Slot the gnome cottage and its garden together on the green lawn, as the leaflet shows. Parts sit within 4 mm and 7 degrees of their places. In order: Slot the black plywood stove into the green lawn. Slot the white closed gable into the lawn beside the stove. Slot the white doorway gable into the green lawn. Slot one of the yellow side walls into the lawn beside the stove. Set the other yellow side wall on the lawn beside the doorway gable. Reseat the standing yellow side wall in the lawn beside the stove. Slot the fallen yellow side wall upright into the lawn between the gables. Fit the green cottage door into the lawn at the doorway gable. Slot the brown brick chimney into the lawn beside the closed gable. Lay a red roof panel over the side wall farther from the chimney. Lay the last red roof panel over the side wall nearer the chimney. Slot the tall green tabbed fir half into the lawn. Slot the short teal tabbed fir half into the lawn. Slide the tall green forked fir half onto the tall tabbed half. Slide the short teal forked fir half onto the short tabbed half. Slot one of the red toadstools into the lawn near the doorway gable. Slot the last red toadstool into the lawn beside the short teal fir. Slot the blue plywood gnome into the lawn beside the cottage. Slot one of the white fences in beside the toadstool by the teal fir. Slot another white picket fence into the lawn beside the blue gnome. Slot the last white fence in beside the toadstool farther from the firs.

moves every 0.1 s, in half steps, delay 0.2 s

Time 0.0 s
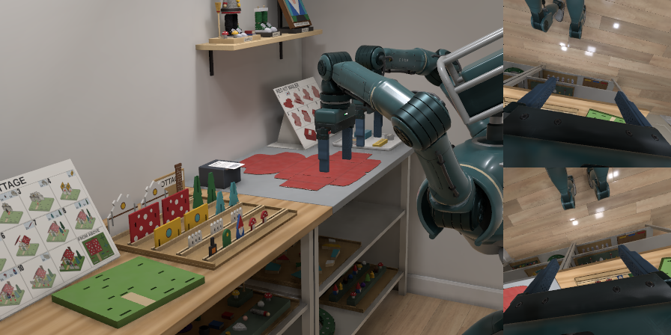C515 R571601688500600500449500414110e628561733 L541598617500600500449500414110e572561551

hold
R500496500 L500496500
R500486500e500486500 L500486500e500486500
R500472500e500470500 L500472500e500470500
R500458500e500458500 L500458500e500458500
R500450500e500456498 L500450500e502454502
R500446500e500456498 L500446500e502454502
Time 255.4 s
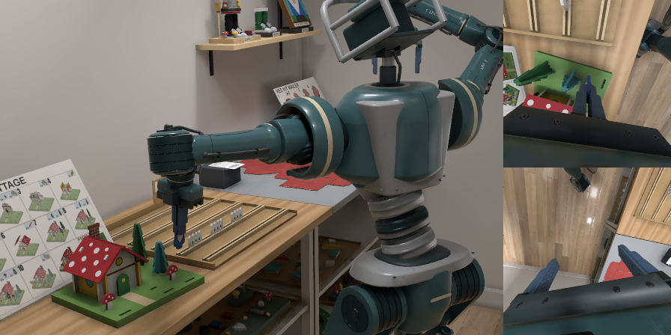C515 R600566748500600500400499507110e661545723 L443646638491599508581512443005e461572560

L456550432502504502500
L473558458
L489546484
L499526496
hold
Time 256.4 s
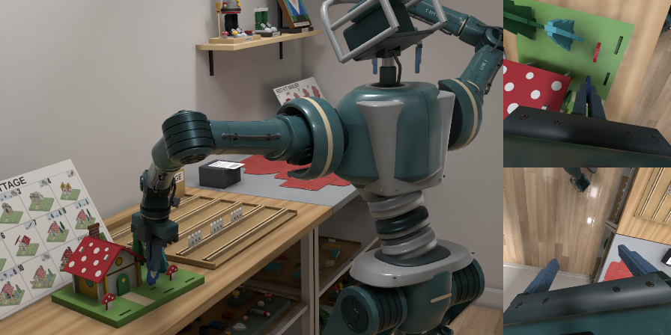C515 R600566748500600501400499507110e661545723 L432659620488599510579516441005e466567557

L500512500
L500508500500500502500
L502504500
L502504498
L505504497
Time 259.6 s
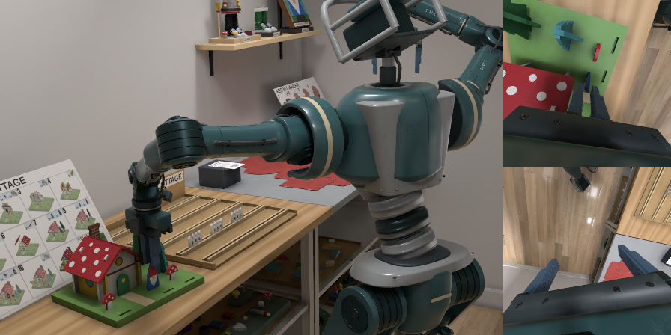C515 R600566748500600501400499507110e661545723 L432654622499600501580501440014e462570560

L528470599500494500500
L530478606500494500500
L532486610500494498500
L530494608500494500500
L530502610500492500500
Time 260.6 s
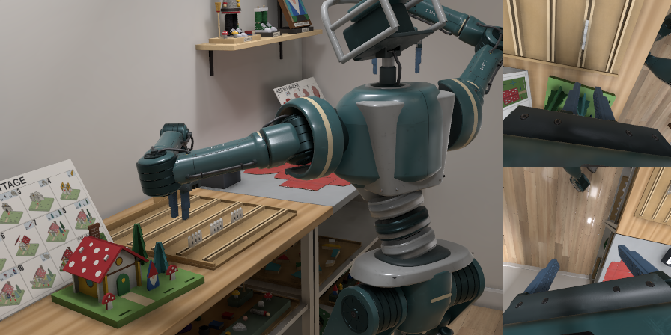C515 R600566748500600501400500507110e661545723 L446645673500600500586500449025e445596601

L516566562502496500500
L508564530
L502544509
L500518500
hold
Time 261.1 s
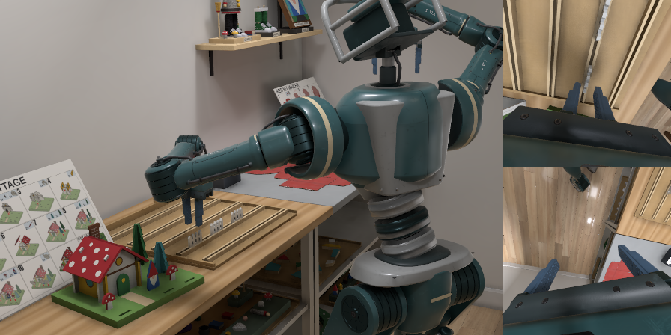C515 R600566748500600501400499507110e661545723 L451660689501600500588499452025e447605615

L500500500
hold
L500512500
L500526498
L500534498
L500530500
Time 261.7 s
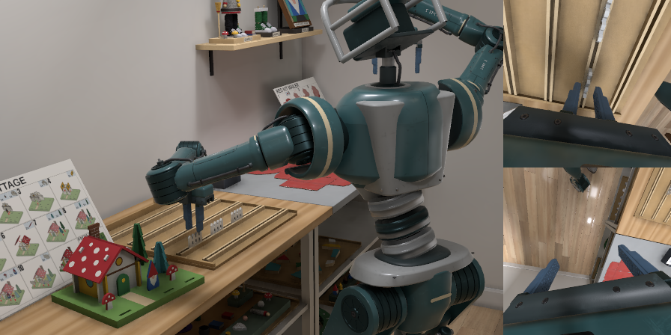C515 R600566748500600501400499507110e661545723 L451662689500600500588500452025e447606615

L500522500
L500516500
L500508500
hold
L500500500498500500475
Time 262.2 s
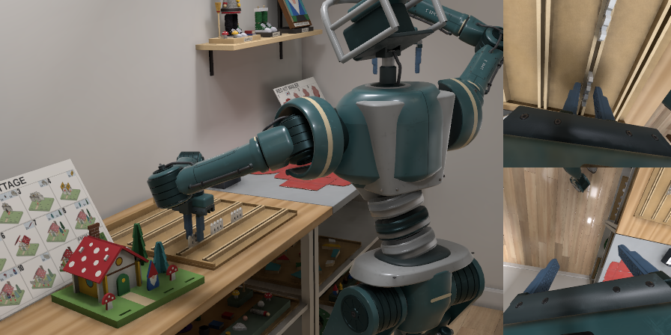C515 R600566748500600501400499507110e661545723 L450668689500600500588500452025e448608615

hold
hold
hold
hold
hold
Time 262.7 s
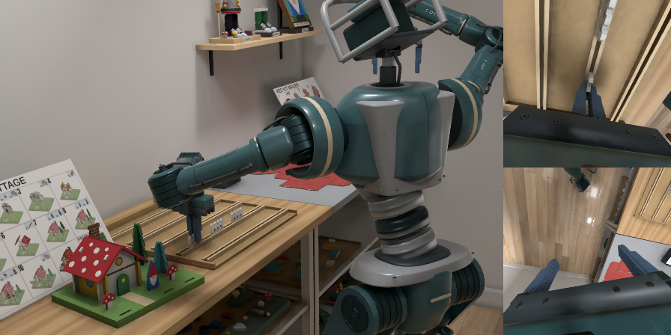C515 R600566748500600501400499507110e661545723 L450668689501600499588499452006e448608615

L500498500
L500480500
L501458496
L501448472500502500500
L502452439498504498500
L501462411495506493500
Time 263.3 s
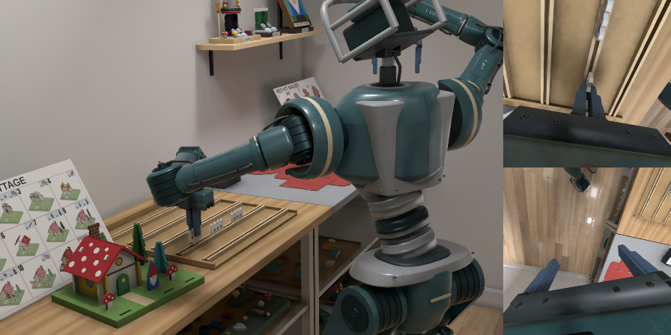C515 R600566748500600500400499507110e661545723 L451662687500600499587499451006e447605613

L502474396494508491500
L501484390494508491500
L502492386494508491500
L502498386494508491500
L502502386493508493500
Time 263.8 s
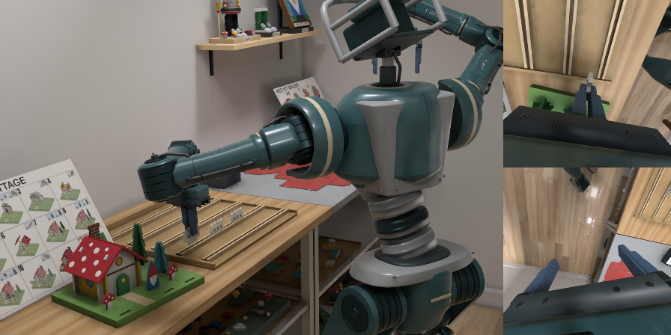C515 R600566748499600500400499507110e661545723 L451655660507600495584492446006e447594589

L503512391495508493500
L501522398495508493500
L500534425
L500540457496502497500
L501530484
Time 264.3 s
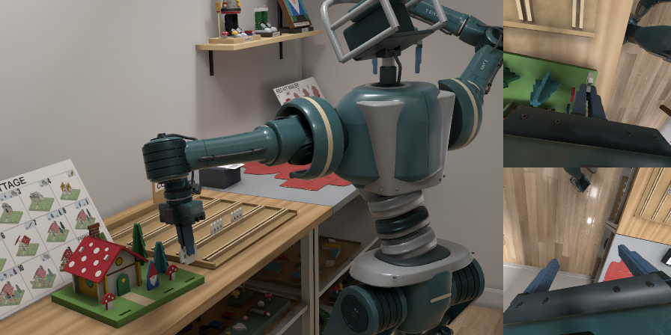C515 R600566748499600501400499507110e661545723 L452659634512599491580485441006e454579570

L499514496
hold
hold
L500506502502500500500
L502514502
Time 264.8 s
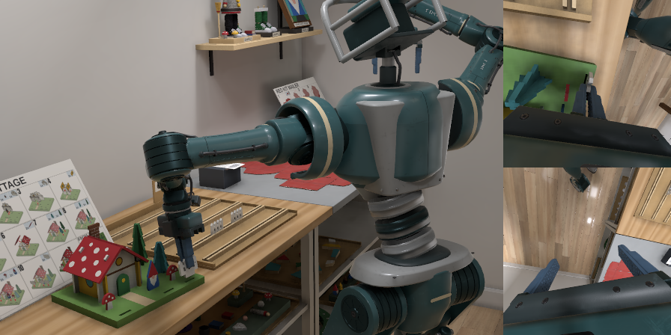C515 R600566748500600501400499507110e661545723 L452663632512599490579484441006e454579570

L502516500
L500514500
hold
L500504500
L498502502
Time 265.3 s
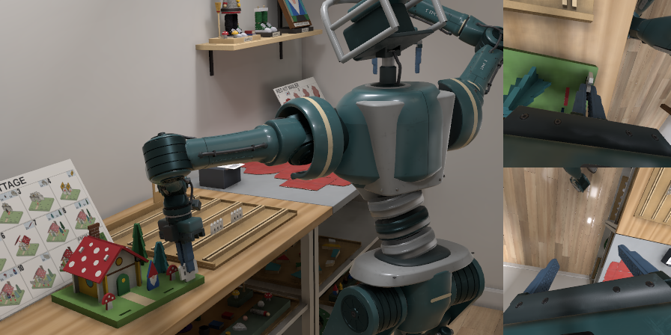C515 R600566748500600501400499507110e661545723 L452666632512599490579485441006e454580571

L496502501
L495502503
L495502503
L497502504504500503500
L500504502507500507500
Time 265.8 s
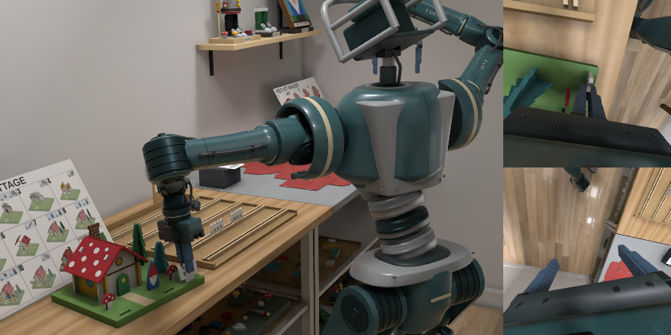C515 R600566748500600501400499507110e661545723 L451666632513599490579484441006e453580571

L500506500510500512500
L500508498510500512500
L500514498510500512500
L502516498510500512500
L502508500506500509500
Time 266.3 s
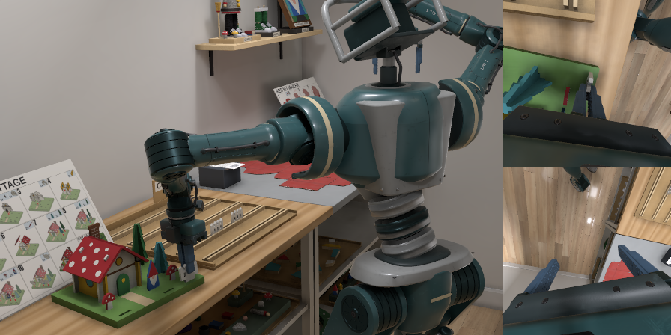C515 R600566748499600501400499507110e661545723 L452668632504600497580495440006e455577568

hold
L500502500
hold
L500500500
hold
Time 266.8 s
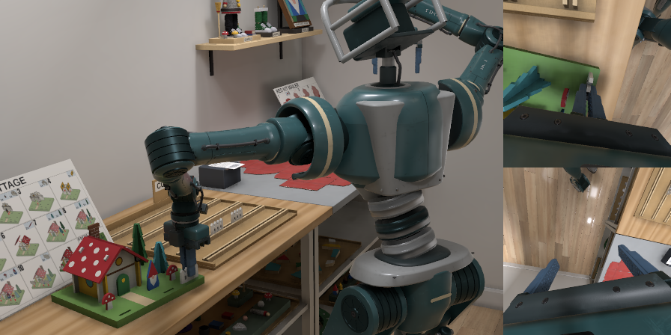C515 R600566748500600501400499507110e661545723 L452668632500600500580500440006e456576568

hold
hold
L500500500500500500510
L500500500500500500508
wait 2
L500498500
L500478500
L500452502
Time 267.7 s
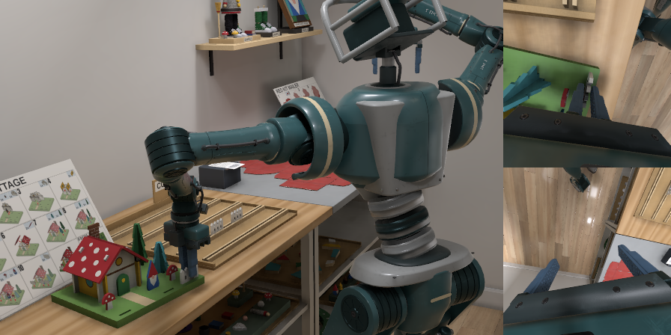C515 R600566748500600501400499507110e661545723 L452668632500600499580500440014e456576568

L505444515
L510454534500500500511
L516468564500498500500
L522474588
L525480603500496500500
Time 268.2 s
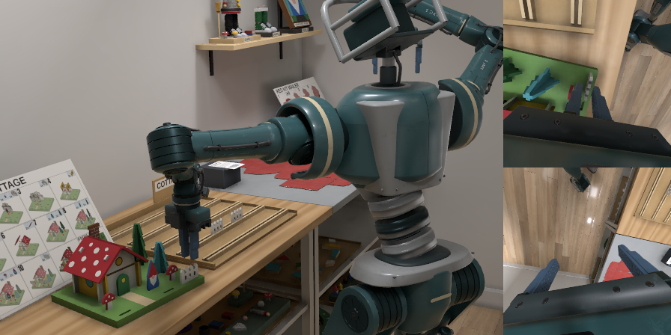C515 R600566748500600501400499507110e661545723 L454657639500600500580500441025e455577569

L526484607500496500500
L526490605500496500500
L526492607500496500500
L526494605502494500500
L528494607
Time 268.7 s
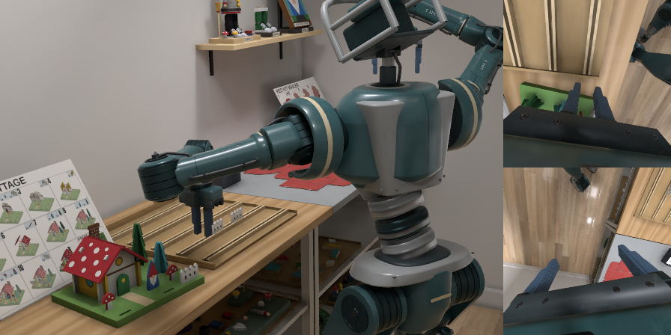C515 R600566748500600501400500507110e661545723 L460653666500600499582499443025e447598593

L528496605500496500500e505534613
L526496605500496500500
L526498605500496500500
L526500607502496500500
L526504605502496500500
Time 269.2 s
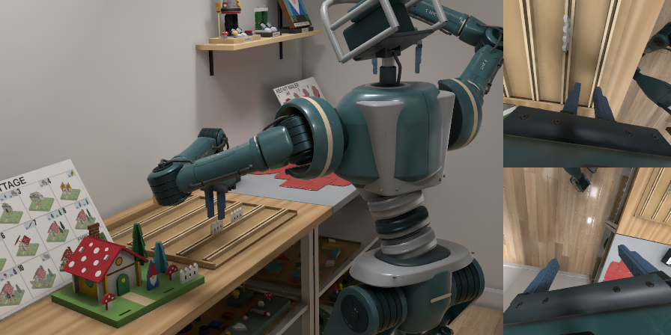C515 R600566748500600501400500507110e661545723 L467652694501600499585499447025e449607623

L526504605502496500500
L526506605500496500500
L526508607502496500500
L525516603502496500500
L522522596
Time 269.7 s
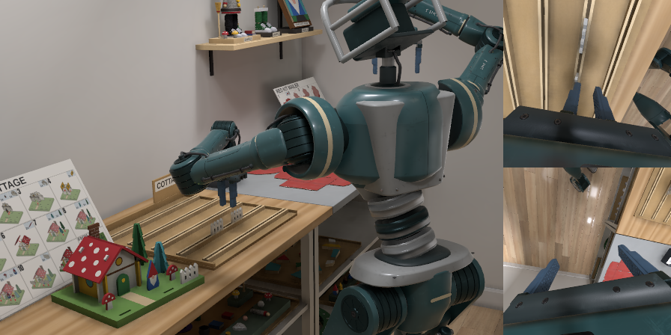C515 R600566748500600501400500507110e661545723 L474654721501600499587498450025e459608649

L517530571502498500500
L508534540
L501528515
hold
hold
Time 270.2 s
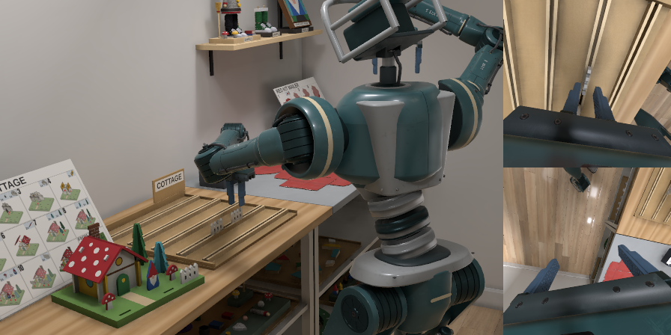C515 R600566748500600501400500507110e661545723 L478660737501600500588499452025e470607663

hold
L498516500
L498530500500500502500
L498534500
L500528500
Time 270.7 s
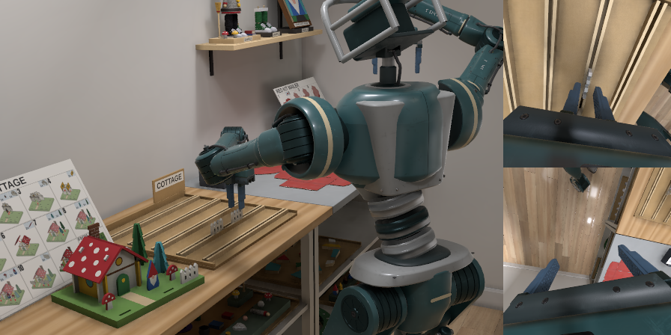C515 R600566748500600501400499507110e661545723 L478664737501600500588499452025e471609663

L500522500
L500514500
L500506500
hold
hold
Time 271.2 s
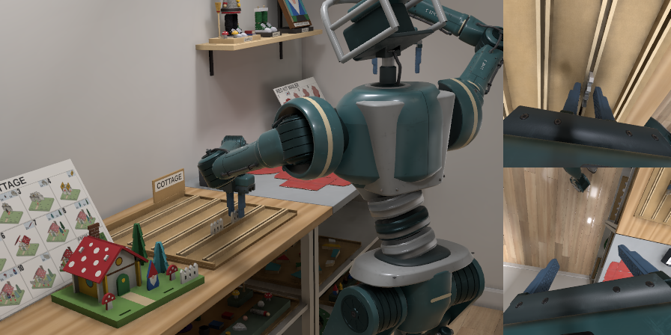C515 R600566748500600501400499507110e661545723 L478669737500600500588500452025e472610663

L500500500500500500475
hold
hold
hold
hold
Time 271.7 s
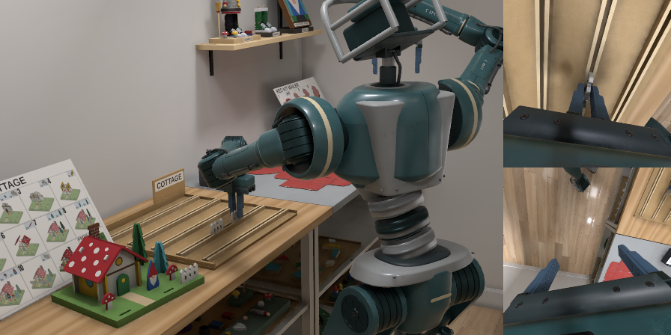C515 R600566748500600501400499507110e661545723 L478669737500600500588500452006e472611663

hold
L500496500
L498476498
L498454491
L490440467
L481440439500500500500
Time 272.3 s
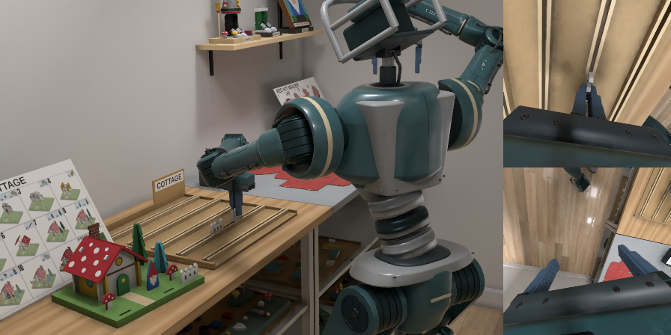C515 R600566748500600500400499507110e661545723 L477664736500600500588500452006e470609662

L473442417502502502500
L470446404502504502500
L469450398502504502500
L468456394500504502500
L468462392499504504500e458492402
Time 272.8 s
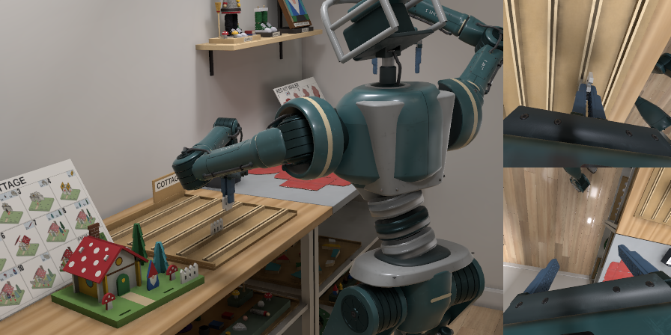C515 R600566748499600500400499507110e661545723 L471649716498600502586503450006e455606643

L466468392
L466476390502504502500
L464480389502504502500
L467488388502504502500
L465494387501504504500
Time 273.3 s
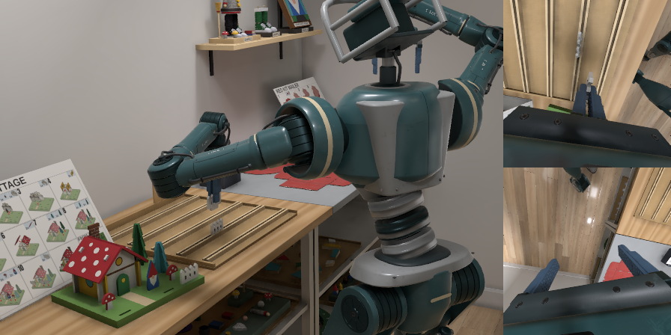C515 R600566748499600500400499507110e661545723 L463641688495600504584507447006e446602615

L466502390
L466508390502504502500
L466516392502504502500
L466520390501504504500
L468526394501504504500
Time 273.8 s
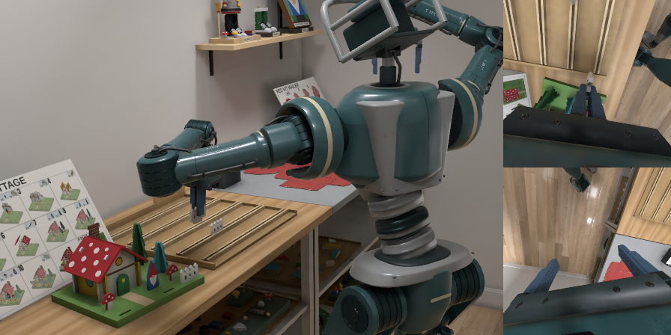C515 R600566748499600500400499507110e661545723 L454642659492599506582511444006e449588581

L466534393502504502500
L465540395502502502500
L467544396503502505500e560430444
L472550405
L472556413502502502500
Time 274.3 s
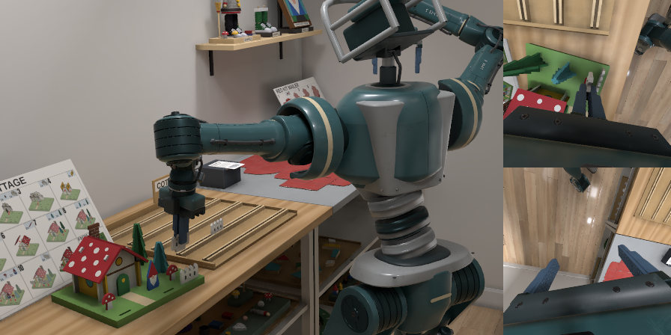C515 R600566748500600500400499507110e661545723 L446651631488599508580514442006e463565560

L480556435
L488546465
L496528487
hold
L500502500
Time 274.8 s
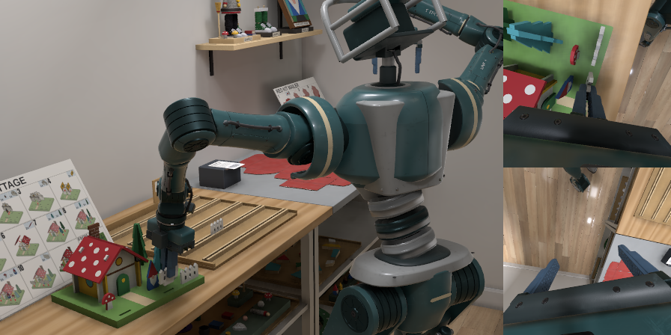C515 R600566748500600501400499507110e661545723 L441663617487599509579516441006e467561557

hold
L500502500500502500500
L500506500
L500514500
L500516500
L500512500
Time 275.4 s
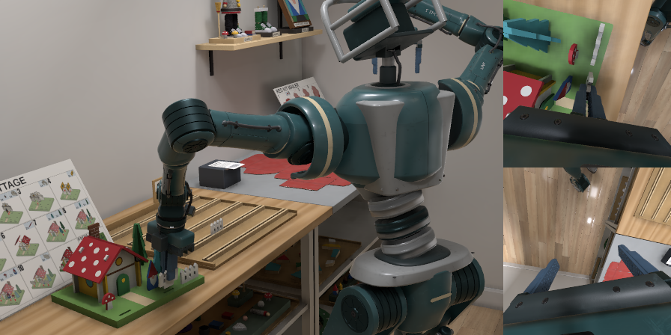C515 R600566748500600501400499507110e661545723 L441664617487599509579516441006e466562558

L500506500
L502504500
L502504498
L505502497
hold
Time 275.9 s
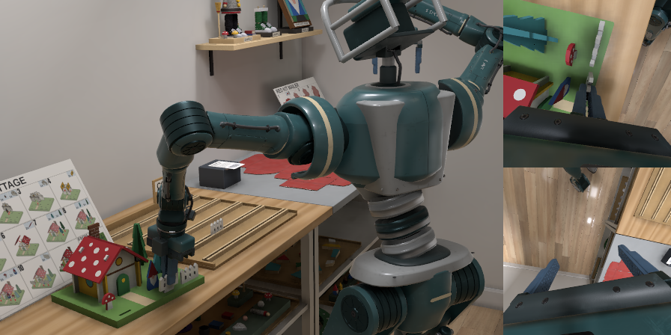C515 R600566748499600501400499507110e661545723 L441666617487599509579516441006e465563558

L505502497
L502502498497500495500
L502504500493500493500
L500506500492500490500
L498508500490500488500
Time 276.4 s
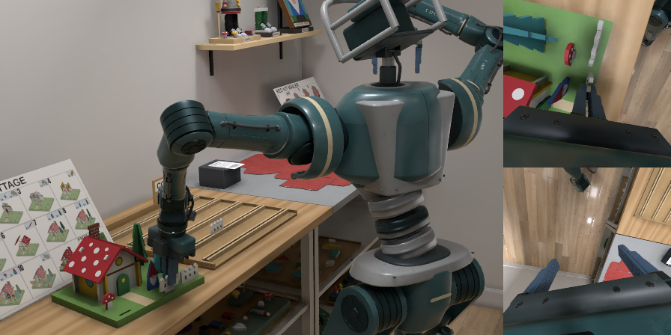C515 R600566748500600500400499507110e661545723 L442666617488599508579515441006e465563559

L498510502491500486500
L498512502491500486500
L498508502493500493500
L500502500496500497500
L500502500
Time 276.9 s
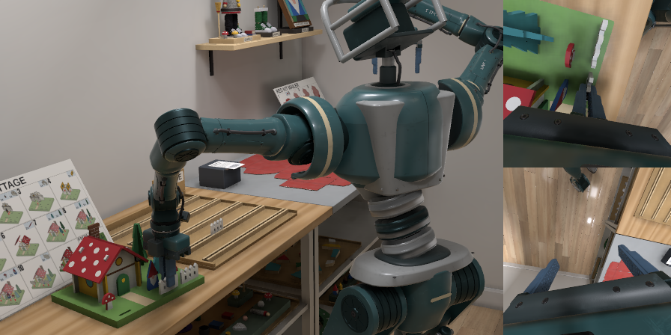C515 R600566748500600501400499507110e661545723 L441668617499600501580501440006e461568562

hold
L500502500500500500510
L500502500500500500508
hold
hold
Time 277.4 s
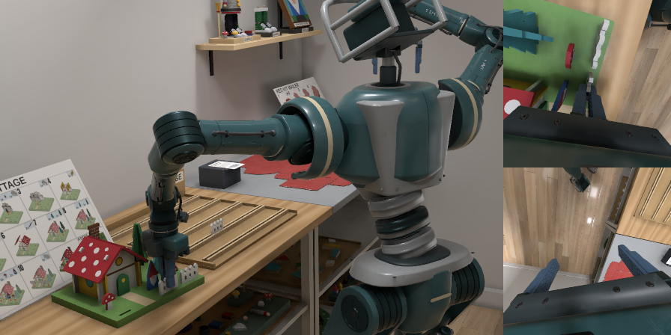C515 R600566748500600501400499507110e661545723 L441669617500600500580500440011e461568562

L500494500
L500472500
L499448504
L504442521
L510452543500500500511
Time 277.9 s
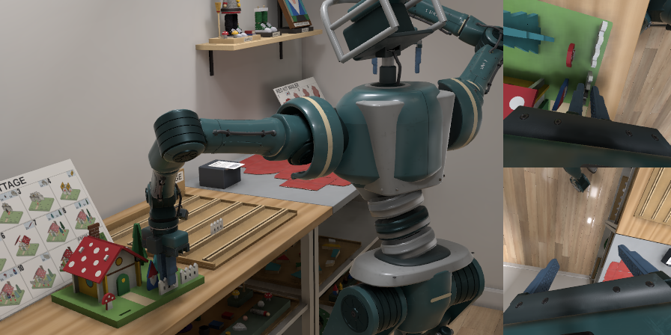C515 R600566748500600501400500507110e661545723 L441663617500600500580500440014e463565560

L516466572500498500500
L522476594500496500500
L526482605500496500500
L526486607500496500500
L526490607500494500500
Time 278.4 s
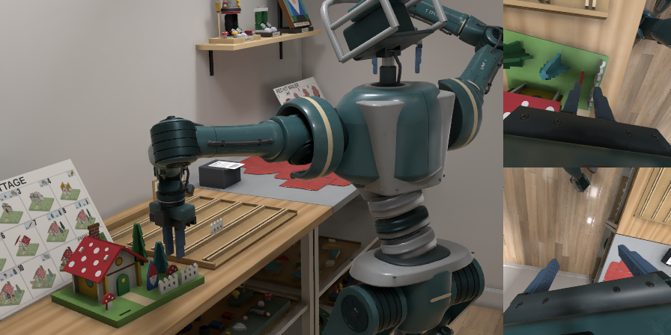C515 R600566748500600501400500507110e661545723 L446654637500600500581500442025e456575567

L526492609
L526494607500496500500
L528496609500496500500e475566605
L528498609500494500500e485558611
L526498607e493548609
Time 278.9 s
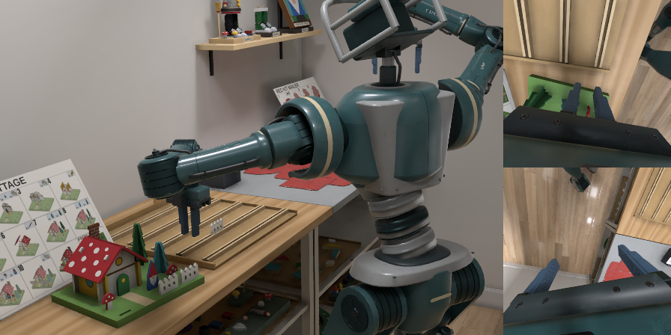C515 R600566748500600501400500507110e661545723 L452653662500600500584499445025e448592585

L526502605502496500500
L526504605502496500500
L528506609502494500500
L526510607500494500500
L525516601
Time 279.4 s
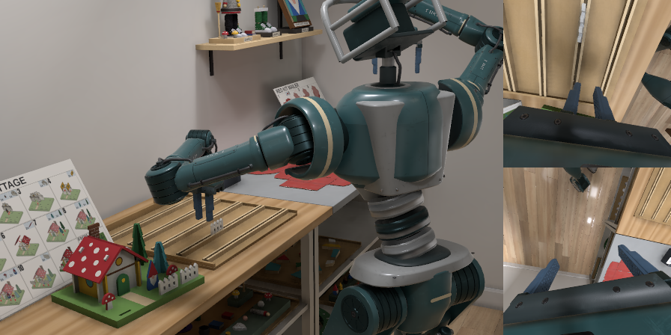C515 R600566748500600501400500507110e661545723 L459653693501600500586499449025e448606620

L523522592502498502500
L516532566
L507534536
L502526513
hold
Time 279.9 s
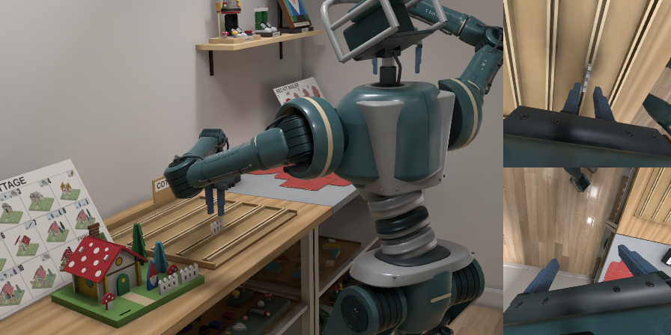C515 R600566748500600501400499507110e661545723 L464659712500600499587500451025e454609638

hold
hold
L500514500500498498500
L500530500
L500534498
L500526498
